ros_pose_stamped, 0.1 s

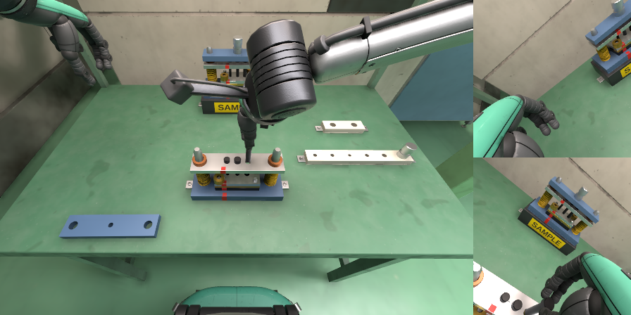R 409 -24 180, 1 0 -100, 100 -1 1, 10, tips 15 33 124, 23 57 125, 6 59 125, -10 43 56, -22 42 51. L 521 283 262, -1 0 -100, -100 0 1, 44, tips 15 -17 124, 24 -76 125, 6 -76 125, -10 -40 66, -21 -39 60. Base. Head 0 44. Camera 137 0 465, 62 0 -78, 0 -100 0
right_pose: {position: {x: 0.4092, y: -0.0244, z: 0.1799}, orientation: {x: 0.712, y: 0.703, z: 0.005, w: 0.003}}
right_gripper: {position: 0.0102}
right_thumb: {thumb_x: 0.0154, thumb_y: 0.0329, thumb_z: 0.1242}
right_index: {index_x: 0.0233, index_y: 0.0572, index_z: 0.1251}
right_middle: {middle_x: 0.0064, middle_y: 0.0590, middle_z: 0.1249}
right_ring: {ring_x: -0.0100, ring_y: 0.0426, ring_z: 0.0562}
right_little: {little_x: -0.0217, little_y: 0.0415, little_z: 0.0513}
left_pose: {position: {x: 0.5206, y: 0.2825, z: 0.2624}, orientation: {x: 0.706, y: -0.708, z: -0.004, w: 0.001}}
left_gripper: {position: 0.0440}
left_thumb: {thumb_x: 0.0150, thumb_y: -0.0171, thumb_z: 0.1244}
left_index: {index_x: 0.0243, index_y: -0.0761, index_z: 0.1250}
left_middle: {middle_x: 0.0062, middle_y: -0.0761, middle_z: 0.1254}
left_ring: {ring_x: -0.0096, ring_y: -0.0398, ring_z: 0.0656}
left_little: {little_x: -0.0215, little_y: -0.0386, little_z: 0.0597}
base: {forward: 0.0000, left: 0.0000, turn_left: 0.000}
head: {pan: 0.001, tilt: 0.771}

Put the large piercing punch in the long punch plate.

right_pose: {position: {x: 0.4084, y: -0.0233, z: 0.1746}, orientation: {x: 0.713, y: 0.701, z: 0.005, w: 0.006}}
right_gripper: {position: 0.0000}
right_thumb: {thumb_x: 0.0162, thumb_y: 0.0435, thumb_z: 0.1213}
right_index: {index_x: 0.0224, index_y: 0.0528, index_z: 0.1235}
right_middle: {middle_x: 0.0061, middle_y: 0.0542, middle_z: 0.1230}
right_ring: {ring_x: -0.0105, ring_y: 0.0421, ring_z: 0.0566}
right_little: {little_x: -0.0213, little_y: 0.0415, little_z: 0.0513}
left_pose: {position: {x: 0.5205, y: 0.2828, z: 0.2624}, orientation: {x: 0.706, y: -0.708, z: -0.004, w: 0.001}}
left_gripper: {position: 0.0438}
left_thumb: {thumb_x: 0.0151, thumb_y: -0.0169, thumb_z: 0.1244}
left_middle: {middle_x: 0.0061, middle_y: -0.0762, middle_z: 0.1254}
left_ring: {ring_x: -0.0097, ring_y: -0.0399, ring_z: 0.0652}
left_little: {little_x: -0.0213, little_y: -0.0387, little_z: 0.0597}
base: {forward: 0.0000, left: -0.0001, turn_left: 0.000}
